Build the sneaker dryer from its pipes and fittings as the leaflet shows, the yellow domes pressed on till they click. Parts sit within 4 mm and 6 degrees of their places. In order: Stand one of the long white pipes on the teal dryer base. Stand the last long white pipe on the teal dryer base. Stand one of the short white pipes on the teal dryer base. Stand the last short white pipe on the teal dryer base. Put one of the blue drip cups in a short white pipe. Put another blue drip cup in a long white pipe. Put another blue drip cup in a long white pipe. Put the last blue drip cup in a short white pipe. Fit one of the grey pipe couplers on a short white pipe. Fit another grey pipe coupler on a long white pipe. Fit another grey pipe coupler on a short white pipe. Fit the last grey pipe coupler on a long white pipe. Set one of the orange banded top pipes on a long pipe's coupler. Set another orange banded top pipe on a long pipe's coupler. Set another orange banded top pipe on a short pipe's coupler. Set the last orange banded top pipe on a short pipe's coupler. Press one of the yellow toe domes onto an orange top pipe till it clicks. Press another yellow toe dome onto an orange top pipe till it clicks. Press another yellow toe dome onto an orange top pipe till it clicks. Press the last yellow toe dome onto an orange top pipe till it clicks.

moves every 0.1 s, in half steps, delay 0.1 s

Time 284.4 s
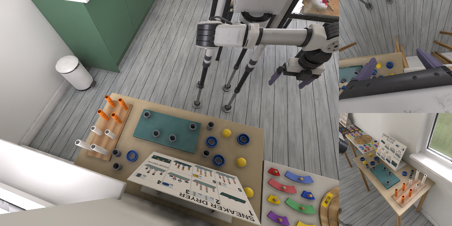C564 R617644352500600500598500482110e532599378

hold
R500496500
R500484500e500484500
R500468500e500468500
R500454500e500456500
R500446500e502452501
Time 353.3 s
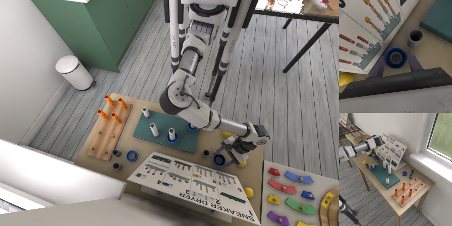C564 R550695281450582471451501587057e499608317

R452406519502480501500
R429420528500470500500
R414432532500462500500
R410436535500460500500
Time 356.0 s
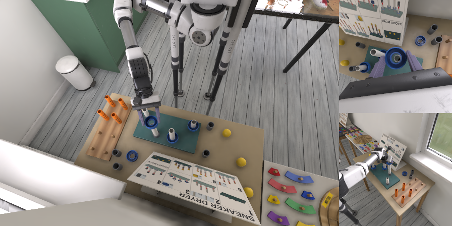C564 R473654313509582443401500484057e449588434

R498520499
R498518499
R500520500
R500524500
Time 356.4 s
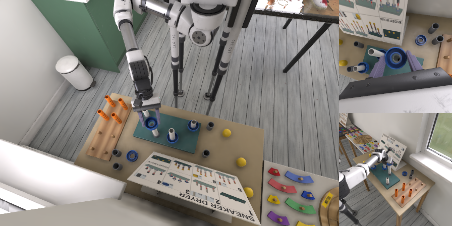C564 R473657313509582443401500484057e449590433

R500524500
R500526500
R500532500
R502546501
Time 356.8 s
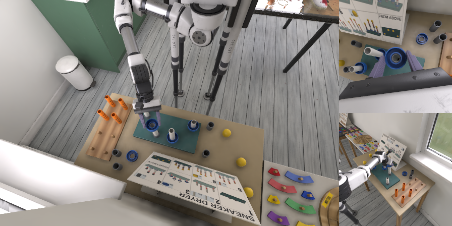C564 R473662313509582443401500484057e448593432

R502558501
R500568500
R500572500
R500572500
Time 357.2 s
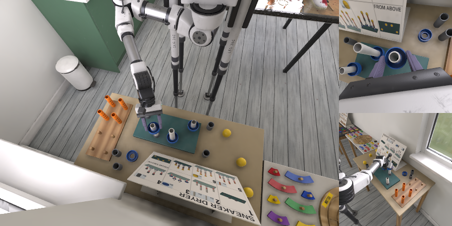C564 R473675313510582443401500484057e446602430

R500560500
R500548500
R502536501
R500528500
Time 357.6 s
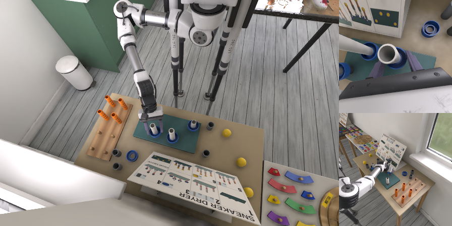C564 R473686313509582443401500484057e445609429

R500516500
hold
hold
R499504502502500501523
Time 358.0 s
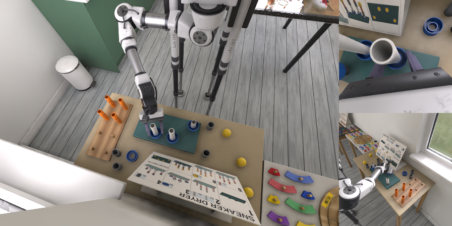C564 R473689313509581443401500484057e445612429

R499502502
hold
hold
hold
R500498500
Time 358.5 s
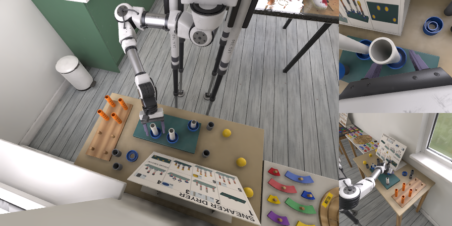C564 R473689313509582443401500484080e445612429

hold
hold
hold
R500474500
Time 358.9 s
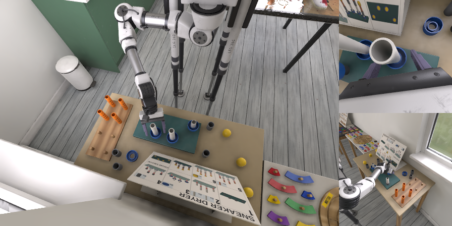C564 R473689313509582443401500484080e445611429

R501450496
R500432474506498502500e494432462
R503434447515494503500e485426421
R503446423524492504500e484434379
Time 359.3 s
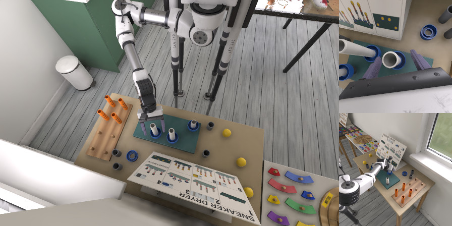C564 R473679310509583445401500483080e444604427

R498464412528492504500e489452364
R483488412532492506500
R466508420533490508500
R444520439535490509500
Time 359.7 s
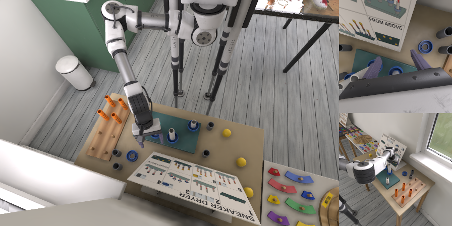C564 R472673293509593464403500477080e442594401

R425526461534490510500
R412536481531490511500
R408550495529492510500
R416564505523494508500
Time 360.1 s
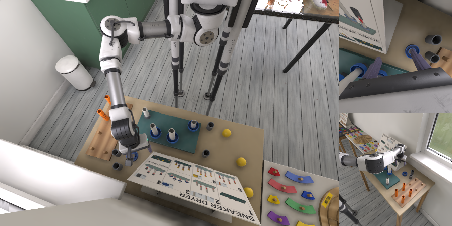C564 R457679286505599487405500470080e444595382

R430570509517494507500
R448560509513496506500
R464542507508498505500
R483520503
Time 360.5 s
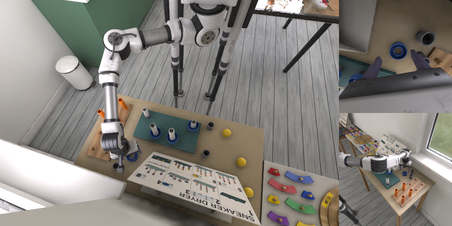C564 R443692287501600500406501467080e446604373

R493508503
R500500500500500500500
hold
hold
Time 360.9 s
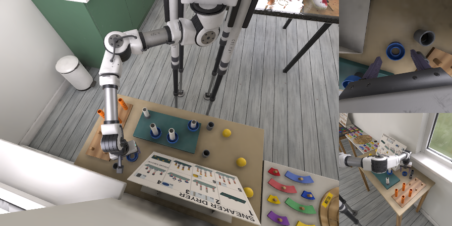C564 R442693287500600500406500467080e446604373

hold
R500514500
R500530500
R500538500
R501532498500500500479
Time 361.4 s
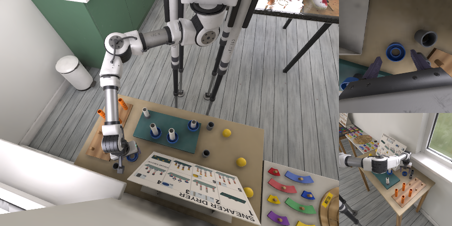C564 R442697287500600500406500467080e446607372

R500526500
R500520500
R500512500
hold
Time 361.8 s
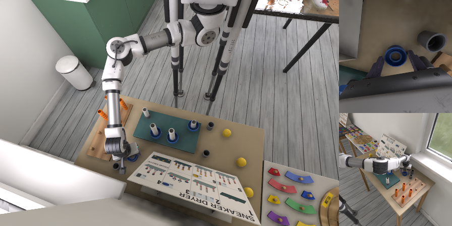C564 R442702287500600500406500467060e446609371

hold
R500500500500500500484
hold
hold
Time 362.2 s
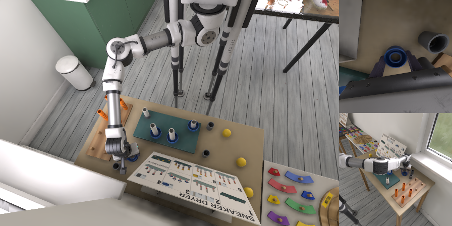C564 R442702287500600500406500467056e446609371

hold
R501480510500496500500
R505458522500490500500
R508444546500480500500
R514446569500470500500
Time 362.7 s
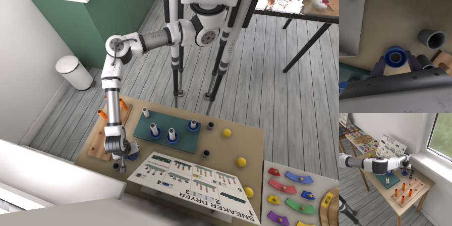C564 R443698289500600500407500464056e445607373

R516448582500464500500
R518448586501462498500
R518448586501462498500
R518446586501462498500
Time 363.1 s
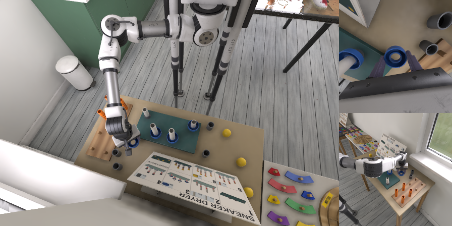C564 R446686306500600500419499441056e442594393

R517446588501462498500
R517448588503462499500
R517452588503462499500
R518456586501462498500
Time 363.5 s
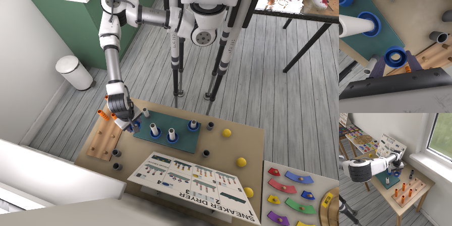C564 R449676324499600500438500422056e445585411

R516466582501462498500
R516478578500466500500e519506584
R514488559500472500500e511530571
R509494542501482498500e506530552
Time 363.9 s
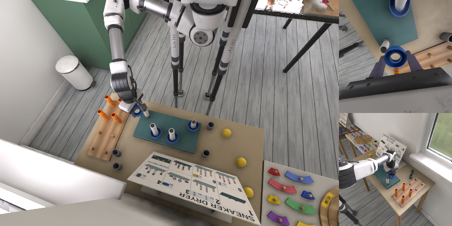C564 R452670338499600500457500410056e448583424

R503498521501490498500
hold
hold
hold
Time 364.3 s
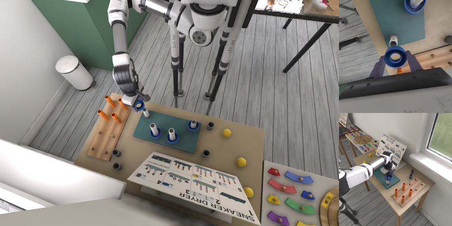C564 R453669344500600500465500406056e449587431

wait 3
R513506494
R525514490
R531520489
R526520493
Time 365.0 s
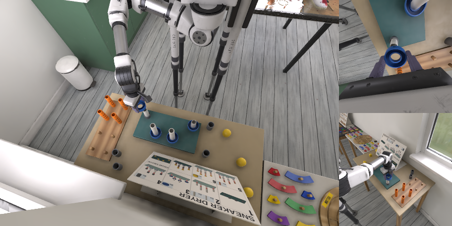C564 R456670343500600500465500406056e448587430

R517522497
R507522497
R500524500
R499526502
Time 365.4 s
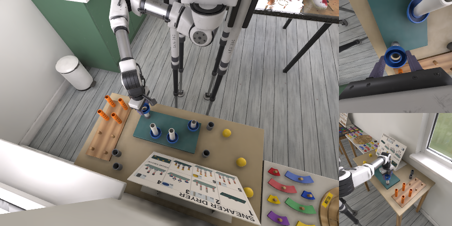C564 R459675342500600500465500406056e447590427

R500538500
R500548500
R500552500
R500546500
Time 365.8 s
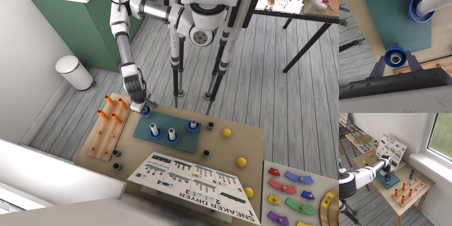C564 R459682342500600500465500406056e446593426

R500538500
R500528500
R500516500
hold
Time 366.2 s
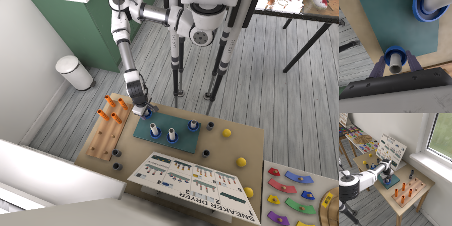C564 R459690342500600500465500406056e444598425

hold
R500502500500500500524
hold
R500500500
hold
